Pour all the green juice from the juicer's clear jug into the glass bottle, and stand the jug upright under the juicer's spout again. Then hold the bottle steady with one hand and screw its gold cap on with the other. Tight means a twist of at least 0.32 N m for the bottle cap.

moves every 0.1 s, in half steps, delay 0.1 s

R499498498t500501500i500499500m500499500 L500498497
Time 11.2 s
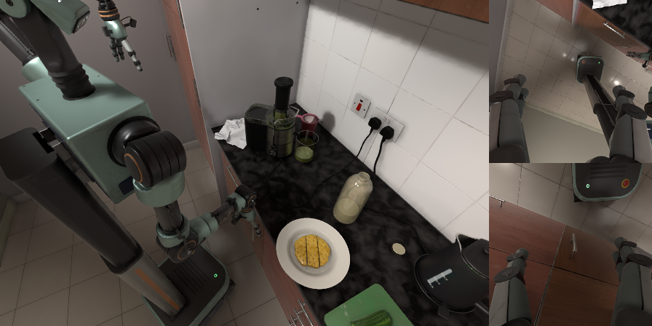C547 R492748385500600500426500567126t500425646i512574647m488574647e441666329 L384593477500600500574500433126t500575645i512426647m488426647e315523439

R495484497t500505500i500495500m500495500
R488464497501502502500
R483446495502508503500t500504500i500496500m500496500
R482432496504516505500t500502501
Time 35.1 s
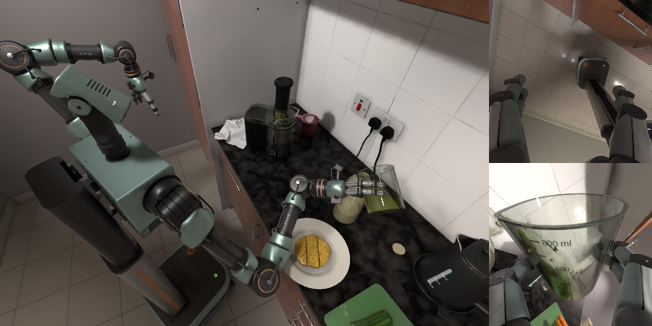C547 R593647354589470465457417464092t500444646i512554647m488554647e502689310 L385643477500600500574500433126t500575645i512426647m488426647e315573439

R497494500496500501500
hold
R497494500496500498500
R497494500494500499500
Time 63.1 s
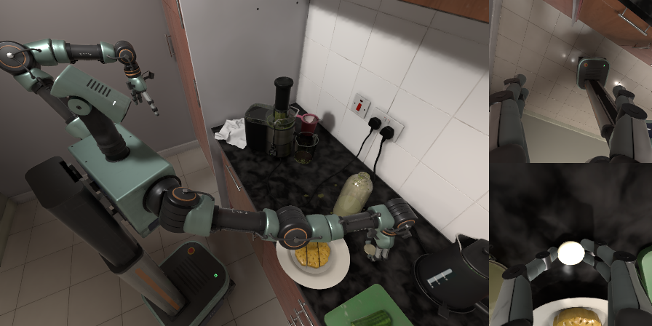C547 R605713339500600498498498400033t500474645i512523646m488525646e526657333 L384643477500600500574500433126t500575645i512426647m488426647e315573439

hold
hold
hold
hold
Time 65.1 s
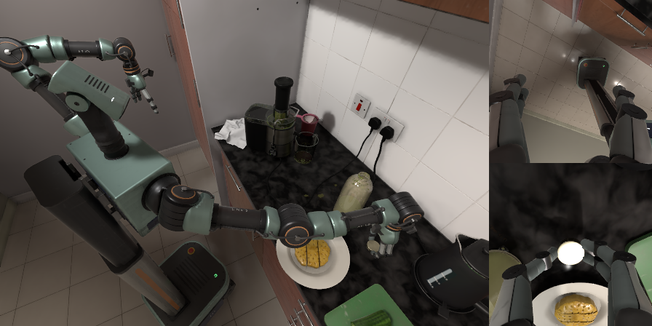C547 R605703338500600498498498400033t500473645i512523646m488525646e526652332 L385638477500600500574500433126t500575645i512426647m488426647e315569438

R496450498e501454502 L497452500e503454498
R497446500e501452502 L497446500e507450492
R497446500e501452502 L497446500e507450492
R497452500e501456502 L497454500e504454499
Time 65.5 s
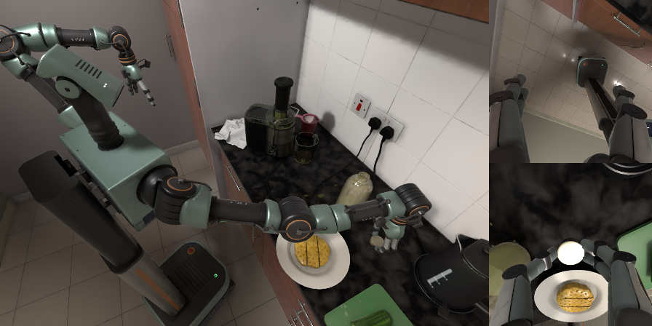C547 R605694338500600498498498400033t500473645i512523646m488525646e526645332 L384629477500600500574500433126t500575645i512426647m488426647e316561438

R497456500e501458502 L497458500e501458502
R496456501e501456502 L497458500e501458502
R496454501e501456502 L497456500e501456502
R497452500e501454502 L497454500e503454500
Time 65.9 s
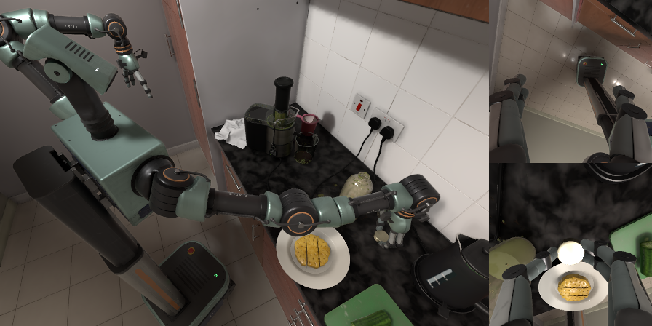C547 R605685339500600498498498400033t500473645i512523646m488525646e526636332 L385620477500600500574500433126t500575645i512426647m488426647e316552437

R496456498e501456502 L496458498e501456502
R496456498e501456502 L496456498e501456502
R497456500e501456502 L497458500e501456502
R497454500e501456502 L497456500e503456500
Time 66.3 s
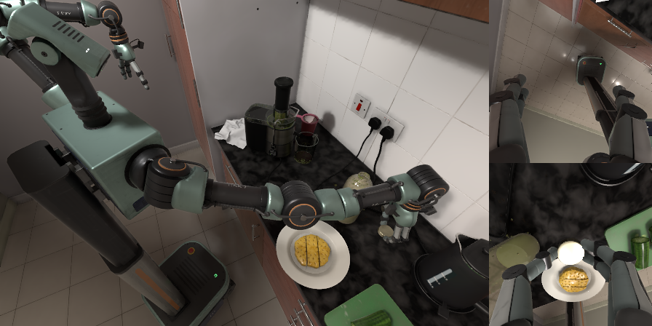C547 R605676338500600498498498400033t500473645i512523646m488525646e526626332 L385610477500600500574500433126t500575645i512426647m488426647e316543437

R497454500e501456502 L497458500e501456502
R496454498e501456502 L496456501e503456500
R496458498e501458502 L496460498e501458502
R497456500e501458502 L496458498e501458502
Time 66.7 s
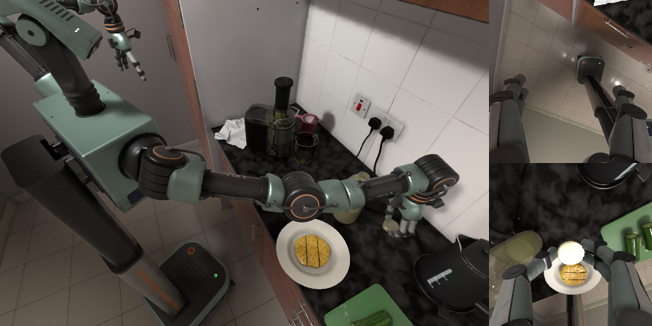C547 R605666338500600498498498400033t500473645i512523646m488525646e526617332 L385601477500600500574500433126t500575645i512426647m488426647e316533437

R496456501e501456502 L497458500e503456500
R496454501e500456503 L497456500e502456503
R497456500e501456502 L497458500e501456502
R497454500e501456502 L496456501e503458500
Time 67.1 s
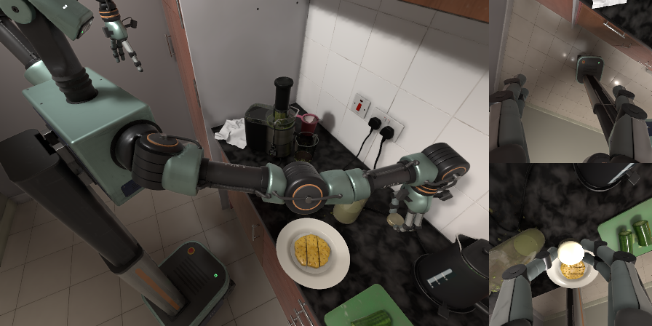C547 R605657338500600498498498400033t500473645i512523646m488525646e526608332 L385592477500600500574500433126t500575645i512426647m488426647e316524437

R496456498e501458502 L494458499e503458500
R496456498e500458500 L496458498e503456500
R496456498e501456502 L496458498e501456502
R496458501e500456503 L497460500e501458504
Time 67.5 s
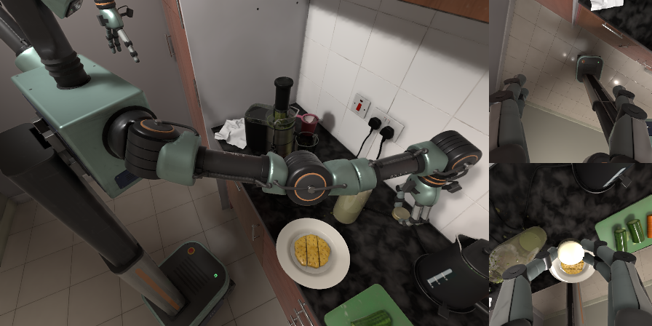C547 R605649338500600498498498400033t500473645i512523646m488525646e526599332 L385584477500600500574500433126t500575645i512426647m488426647e316516437

R496464501e500458503 L497466500e499460508
R496472501e500466503 L496474501e499468508
R496480498e501478502 L494484499e501480504
L496492498e503492500
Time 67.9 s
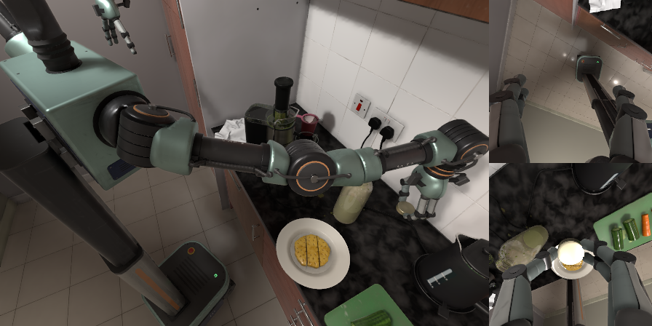C547 R605642339500600498498498400033t500473645i512523646m488525646e526591332 L385577477500600500574500433126t500575645i512426647m488426647e315508439

hold
R497496500
hold
hold
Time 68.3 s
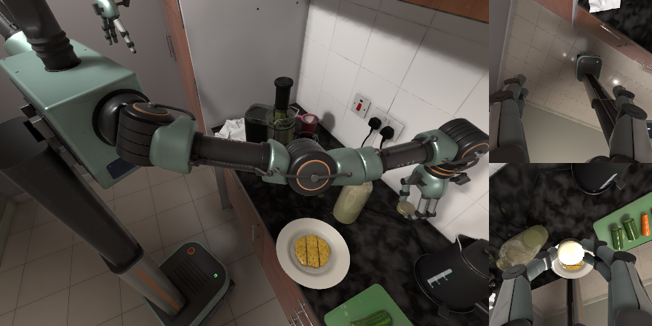C547 R605642338500600498498498400033t500473645i512523646m488525646e526590332 L385577477500600500574500433126t500575645i512426647m488426647e315507439

R488496517500490500500
R480496539502480499500
R472498552502472499500
R466500557503468500500
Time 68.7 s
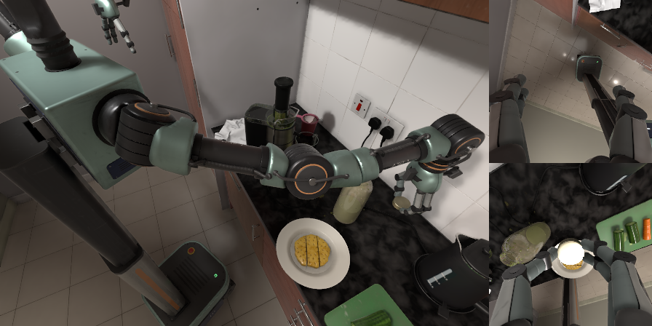C547 R602642345501600498510498401033t500473645i512523646m488525646e524595332 L385577477500600500574500433126t500575645i512426647m488426647e315507438

R462500558503466500500
R460500556502462499500
R462500555503460498500
R462500552503462498500
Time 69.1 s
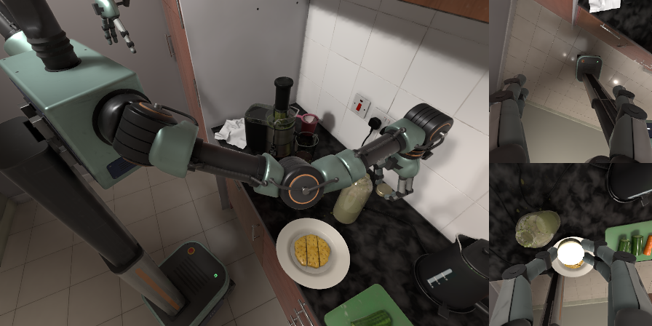C547 R595642358502600500537499407033t500473645i512523646m488525646e521603331 L385577477500600500574500433126t500575645i512426647m488426647e315507438

R463502550503464498500
R468502543503466498500
R473502537505470496500
R479502532505474496500
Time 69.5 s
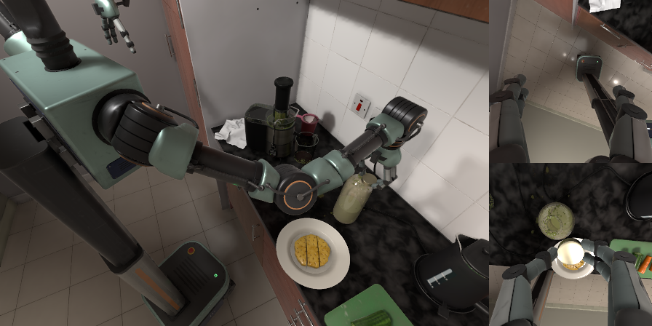C547 R589643367504600502557500418033t500473645i512523646m488525646e519608331 L385577477500600500574500433126t500575645i512426647m488426647e315507438

R487504523502482496500
R494506518503488498500
R497504510502494499500 L497500500
hold
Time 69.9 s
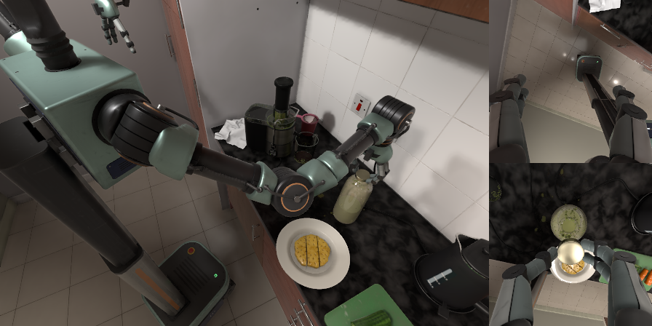C547 R587645371506600505567500425033t500473645i512523646m488525646e518610331 L385577477500600500574500433126t500575645i512426647m488426647e315507438

hold
hold
R504504505505500493500
R511512514509500488500
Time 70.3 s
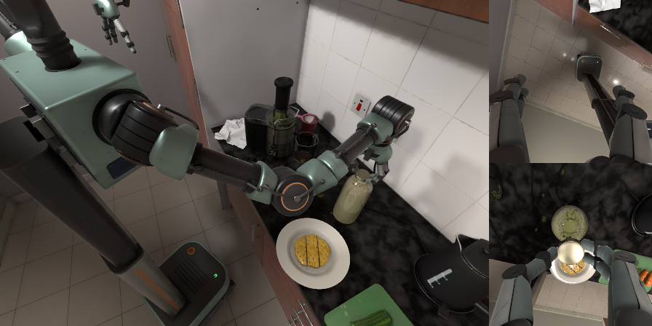C547 R588645372506600505567500426033t500473645i512523646m488525646e518610332 L385577477500600500574500433126t500575645i512426647m488426647e315507439

R512516516509500488500
R513516513507500492500
R510512510
R507508509502500499500
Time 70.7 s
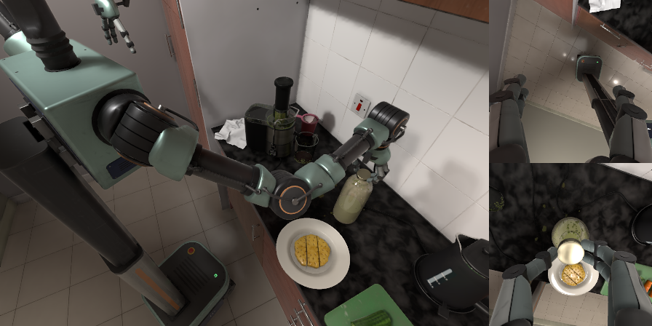C547 R591649375513599510567499426033t500473645i512523646m488525646e516612331 L385577477500600500574500433126t500575645i512426647m488426647e315507439

R504504505
R501504502
R500502500
R500500500
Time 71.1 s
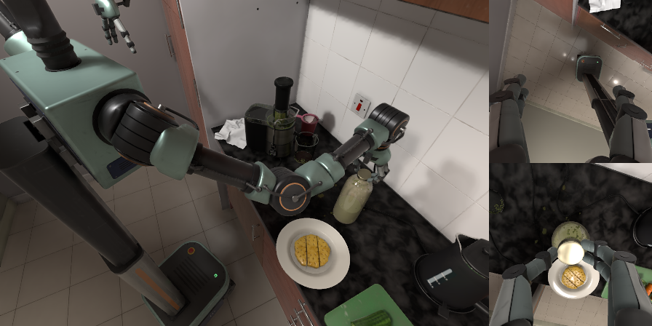C547 R592651376513599511567499426033t500473645i512523646m488525646e517612333 L385577477500600500574500433126t500575645i512426647m488426647e315507439

R501498502
R501498504497500502500
R501498504495500507500
R502500503492500509500
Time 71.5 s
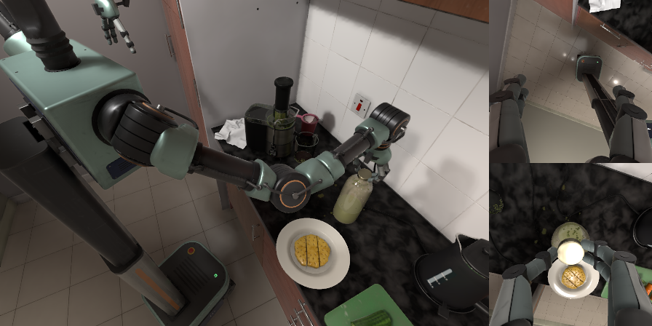C547 R593651377512599509567499426033t500473645i512523646m488525646e517612335 L385577477500600500574500433126t500575645i512426647m488426647e315507439

R501500502489500511500
R498502501489500511500t500521493i500485495m500482494
R497504500492500506500t500523492i500483495m500480494
R497504500497500502500t500519494i500486496m500483495
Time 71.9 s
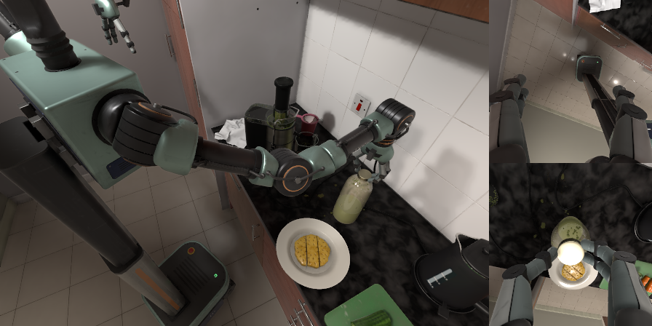C547 R593652377503600502567499426033t500473645i512523646m488525646e519607344 L385577477500600500574500433126t500575645i512426647m488426647e315507439

R497504500
hold
R496502498
R497498500
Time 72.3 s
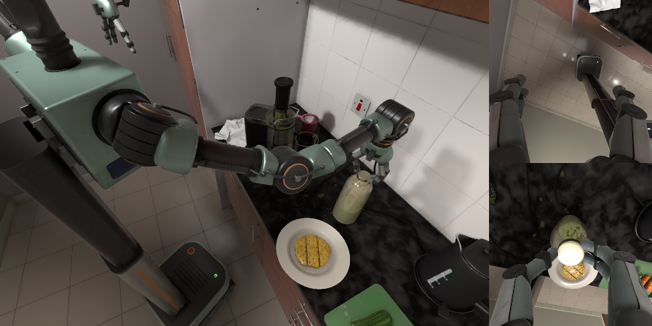C547 R593653377503600501567499426033t500473645i512523646m488525646e519607345 L385577477500600500574500433126t500575645i512426647m488426647e315507439

hold
Rt500521493i500486495m500482494
Ri500485495m500481494
Rt500522492
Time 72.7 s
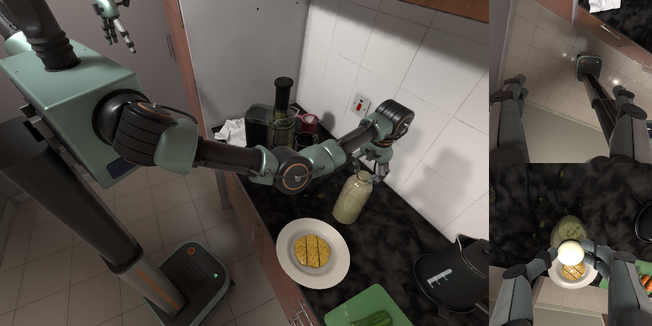C547 R593653377503600501567499426033t500473645i512523646m488525646e519607345 L385577477500600500574500433126t500575645i512426647m488426647e315507439

Ri500484495m500480494
Rt500523492
Rt500514496i500490497m500488497 Lt500493500i500507500m500507500
Rt500502500i500498500m500498500 Lt500488500i500512500m500512500
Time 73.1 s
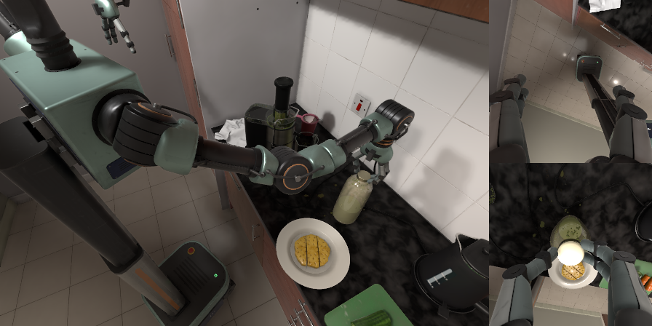C547 R593653377503600501567499426033t500473645i512522646m488525646e519607345 L385577477500600500574500433126t500575645i512426647m488426647e315507439

Rt500499500i500501500m500501500 Lt500488500i500512500m500512500
Rt500498500i500503500m500503500 Lt500490500i500511500m500511500
Rt500497500i500503500m500503500 Lt500493500i500511500m500511500
Rt500494500i500508500m500506500 Lt500495500i500511500m500511500
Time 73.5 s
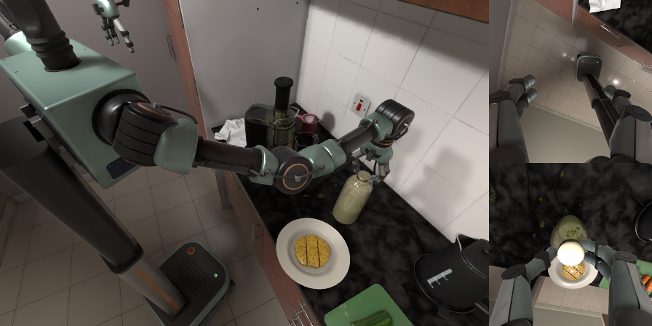C547 R593653377503600501567499426039t500471645i512525646m488529647e519607345 L385577477500600500574500433100t500560646i512442647m488442647e315507439

Rt500486500i500516500m500515499 Lt500495500i500511500m500511500
Rt500479500i500523500m500523499 Lt500494500i500504500m500504500
Rt500475500i500527500m500526500 Lt500493500i500504500m500504500
Rt500478500i500525500m500523500 Lt500492500i500503500m500503500
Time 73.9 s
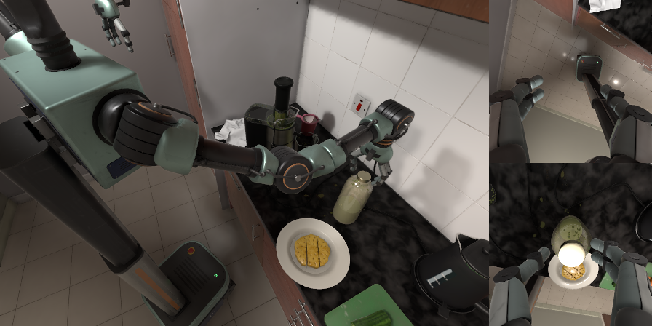C547 R593653378503600502567499426071t500455646i512542647m488544647e519607345 L385577477500600500574500433086t500555646i512451647m488451647e315507439

Rt500485500 Lt500498500i500505500m500505500
Lt500502500i500501500m500501500
Lt500498500i500501500m500501500
Lt500493500i500505500m500505500
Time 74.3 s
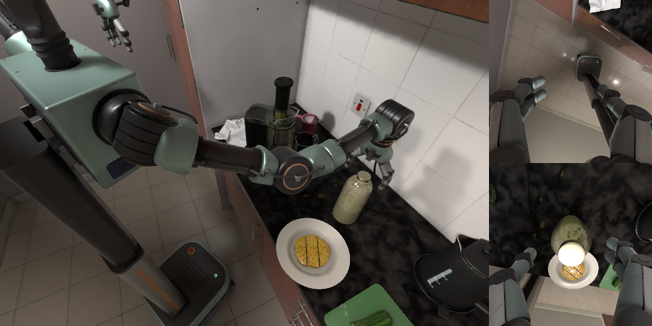C547 R593653377503600502567499426108t500437646i512562647m488562647e519607345 L385577477500600500574500433080t500551646i512454647m488454647e315507439

Lt500498500i500500499m500500499
Lt500495500i500504500m500504500
Rt500499500 Lt500501499i500497500m500497500
Li500498500m500498500
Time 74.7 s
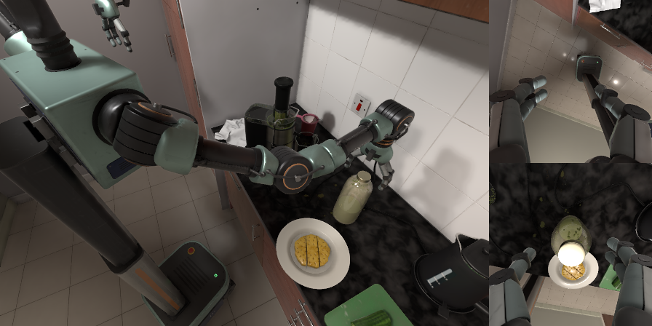C547 R593653377503600502567499426109t500437646i512563647m488563647e519607345 L385577477500600500574500433073t500546646i512456647m488456647e315507439

hold
hold
R500496500502500499500
R505492503503500495500
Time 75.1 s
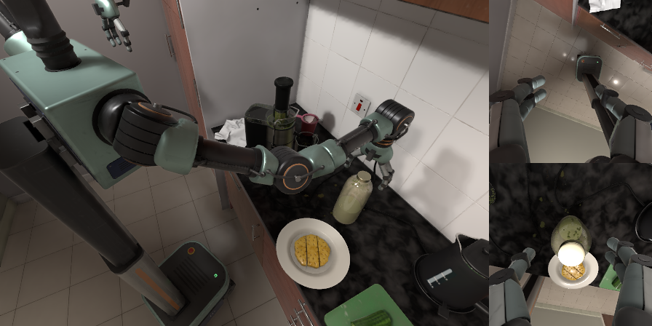C547 R593653377503600502567499426110t500436646i512563647m488563647e519607345 L385577477500600500574500433076t500547645i512454647m488454647e315507439

R510488510507500492500
R517494515510500490500
R524500521515500486500
R529508531518500481500
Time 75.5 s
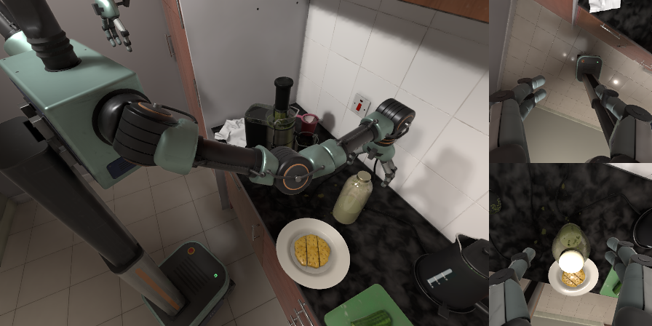C547 R598652381510599509567499426110t500436646i512563647m488563647e519607344 L385577477500600500574500433076t500547645i512454647m488454647e315507439

R534512540521500478500
R531516547524498476500
R531518549526498475500
R526520553527498473500
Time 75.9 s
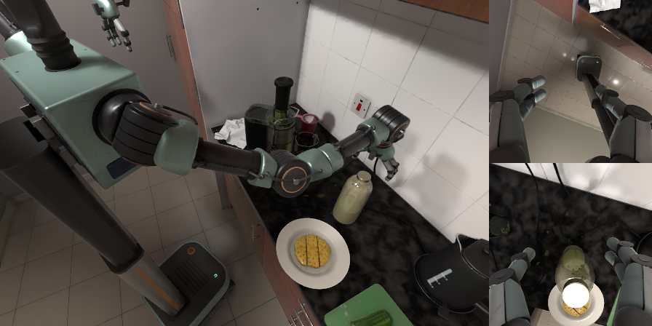C547 R606656391527593525567500426110t500436646i512563647m488563647e518610344 L385577477500600500574500433076t500547645i512454647m488454647e315507439

R522520554527498473500
R518524555527498473500
R512524554529498475500
R505528555529498475500
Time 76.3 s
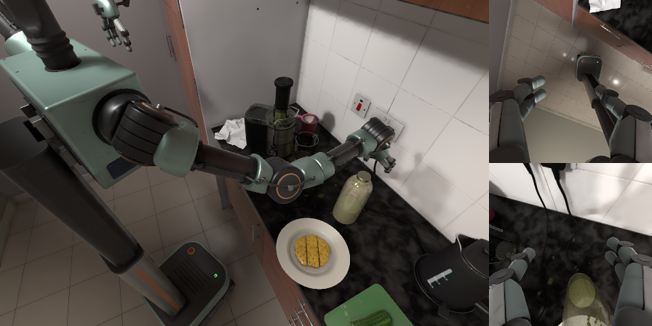C547 R610661403542580543569502427110t500436646i512563647m488563647e514616343 L385577477500600500574500433076t500547645i512454647m488454647e315507439

R498530555529500475500
R490534551526500475500
R480540552526502475500
R467548549527504473500
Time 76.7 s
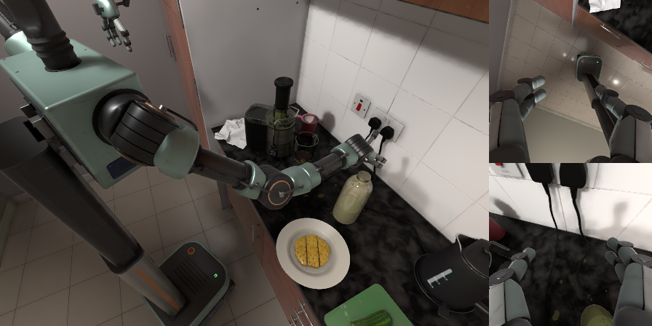C547 R610667414554564555569504428110t500436646i512563647m488563647e509622344 L385577477500600500574500433076t500547645i512454647m488454647e315507439

R454554541527506473500
R438562534526508475500
R439556523521510478500
R459536509513510485500
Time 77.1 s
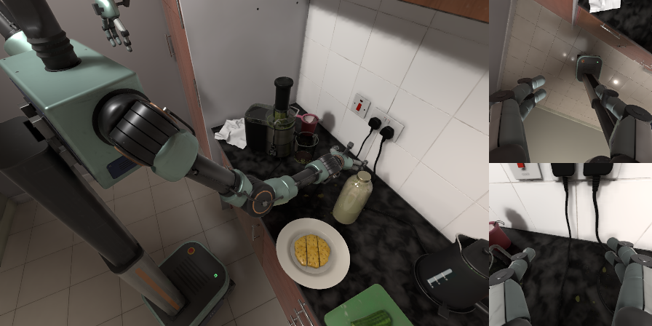C547 R600679423566542562567505426110t500436646i512563647m488563647e498633344 L385577477500600500574500433076t500547645i512454647m488454647e315507439

R476516501507506492500
R483508498503504495500
R485510497502504496500
R485510497505504496500
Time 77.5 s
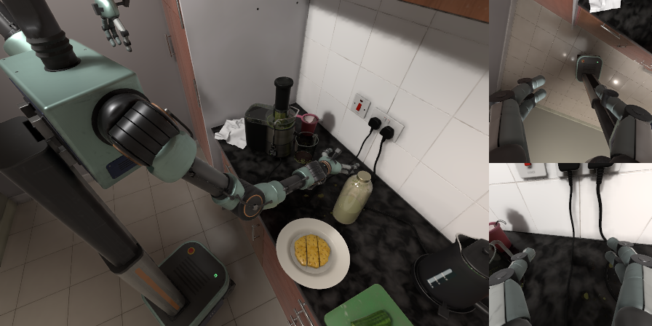C547 R595683423572535561563505423110t500436646i512563647m488563647e491637345 L384577477500600500574500433076t500547645i512454647m488454647e315507439

R485506497505504496500
R482508496502504496500
R482508499503504495500
R481506502505504496500
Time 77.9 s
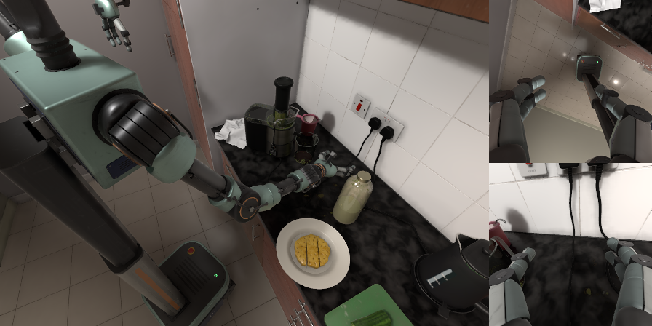C547 R592686423574531559561505421110t500436646i512563647m488563647e488639344 L384577477500600500574500433076t500547645i512454647m488454647e315507439

R484510500505504496500
R472518487504512492500
R449534471506524488500e448526498 Le503498500
R437536458505532486500
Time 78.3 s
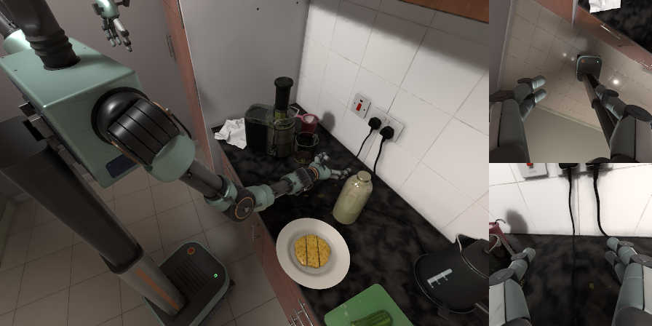C547 R587689422579526556556505418110t500436646i512563647m488563647e485640346 L385576477500600500574500433076t500547645i512454647m488454647e315506439

R438534447503536488500
R450520440501536489500
R465512439500536490500
R474510434498538494500 L497504500499498498500
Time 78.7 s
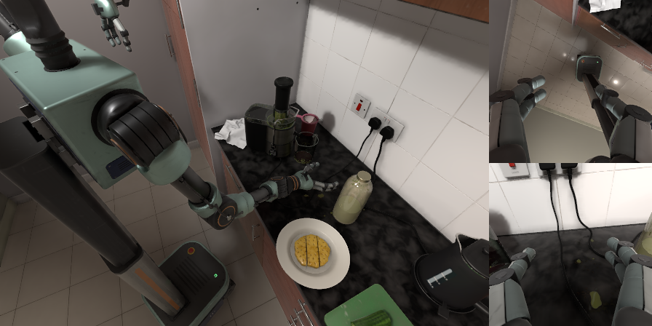C547 R575696409594517531531502405110t500436646i512563647m488563647e469647343 L384577477500600500574500433076t500547645i512454647m488454647e315507439

R481504434498536497500 L495512504499496498500
R491496433497536500500 L492524509499494496500
R497490431496536501500 L493532513498492491500
R507482434497534502500 L497538515499488488500
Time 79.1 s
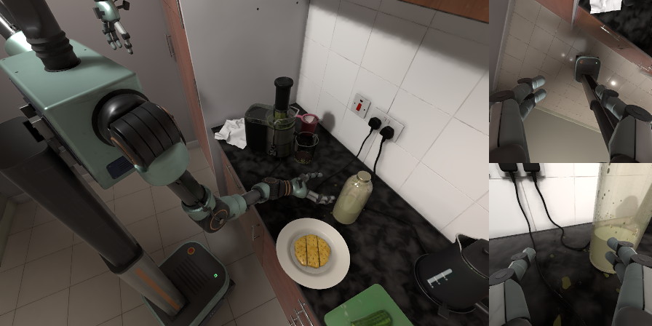C547 R573696394598517505505499400110t500436646i512563647m488563647e465648342 L383581479504600499577497436076t500547645i512454647m488454647e308517448

R513476439499532506500 L505544516499486488500
R523474449502528506500 L513542513501486489500
R525474457502524506500 L517534509501488489500
R525476467501516504500 L519526505503490490500
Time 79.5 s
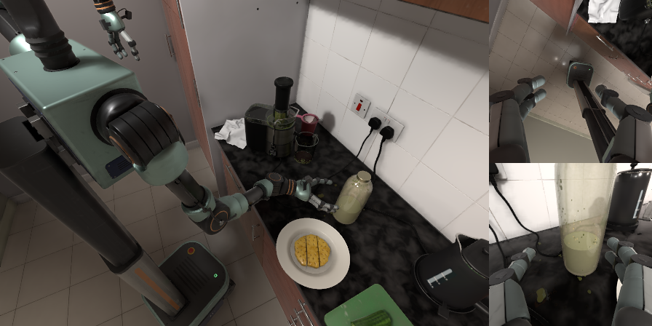C547 R576692384597520487487499401110t500436646i512563647m488563647e467648341 L385590482512599499582490443076t500547645i512454647m488454647e303534460

R520478477502512503500 L517520502501492492500
R512484486 L509510498501494494500
hold
L498500497
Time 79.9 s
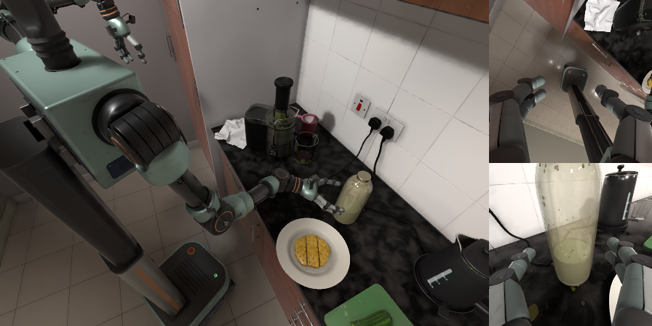C547 R580688379595522480479500402110t500436646i512563647m488563647e470647340 L389593483517599500584485448076t500547645i512454647m488454647e302549468

hold
hold
hold
R502500499
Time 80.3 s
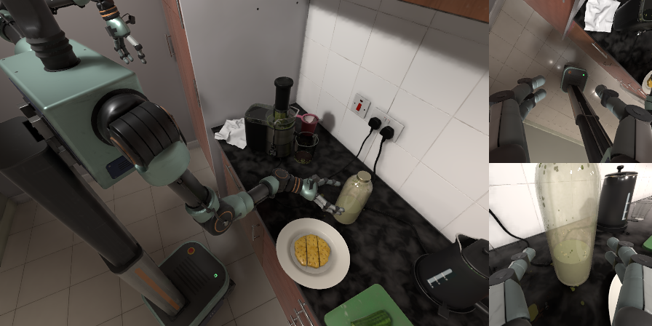C547 R580688379595522480480500402110t500436646i512563647m488563647e470647340 L389593483517599500584486448076t500547645i512454647m488454647e302549468

R503500498 L498496494
R502500496
hold
hold
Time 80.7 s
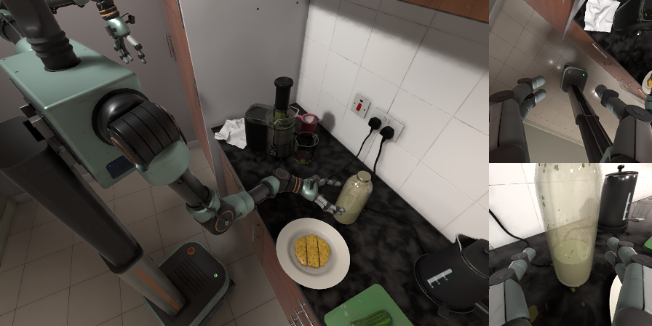C547 R580688379595522480480500402110t500436646i512563647m488563647e470647340 L388593483517599500584486448076t500547645i512454647m488454647e302549468

hold
R513510495500502497500t500505500i500495500m500495500 L529514505498504484500
R530520489499502496500 L562528515495506471500e511580537
R538524490498500494500m500495500 L577534521494506464500e518590536
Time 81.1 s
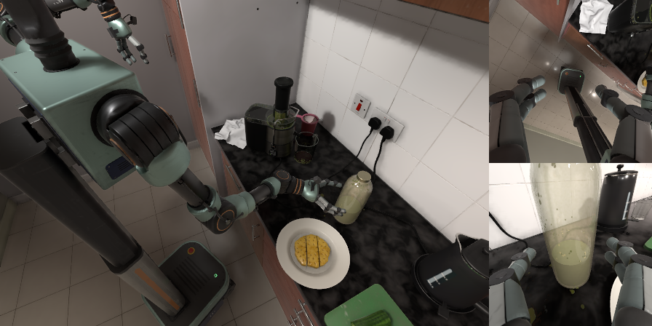C547 R583690378596520479479500402104t500439646i512560647m488559647e473646342 L395596484527596498581476446076t500547645i512454647m488454647e303558472

R541524488498500491500t500503500i500495500m500495500 L580532518493504462500e518582526
R536520487499500493500i500495500m500495500 L580526511492502461500e511560514
R530510489501500494500t500502500i500495500m500495500 L573522509493500462500e508550507
R520506490499500496500t500503500i500495500m500495500 L568520505493498462500e519582511
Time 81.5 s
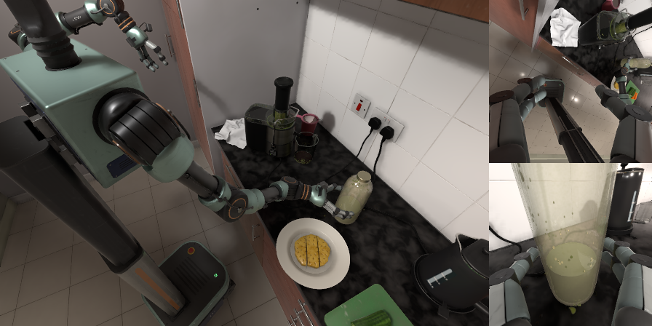C547 R591694377597516479479500402096t500442646i512555647m488555647e479643347 L410602488549587492571455447076t500547645i512454647m488454647e306569476

R512502493t500503500i500495500m500495500 L565518505494496464500e527606509
Rt500503500i500495500m500495500 L541512504497498477500
Rt500504500i500495500m500495500
R499500498t500504500i500495500m500495500
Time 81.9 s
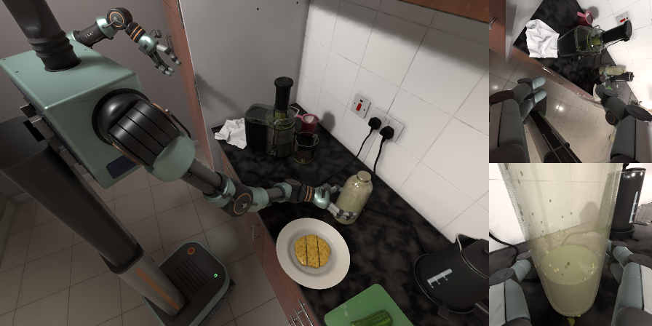C547 R593695376597514479479500402088t500445646i512550647m488550646e483641350 L422605489566574490561439449076t500547645i512454647m488454647e310586477

Rt500504500i500499500m500499500
Rt500504500i500496500m500496500
Rt500516500i500488500m500488500
Rt500528498i500479499m500479499
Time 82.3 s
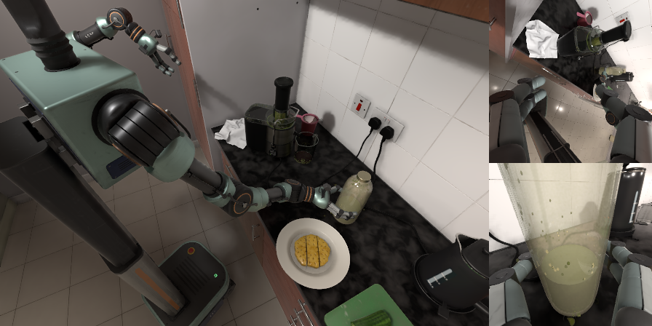C547 R593695376597514479479500402084t500447646i512548646m488548646e483641350 L422605489566575490561439449076t500547645i512454647m488454647e310587477

Rt500531496i500476498m500476498
Rt500532495i500474497m500474497 L496498498
hold
hold
